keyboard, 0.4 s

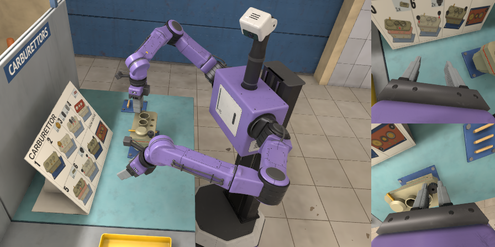R -135 786 1038, 0 100 0, 20 0 98, 24. L -135 816 717, -57 77 28, 44 0 90, 60. Base. Camera 929, 5 64 77, 100 -8 0

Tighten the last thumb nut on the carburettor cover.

R> e49 x12
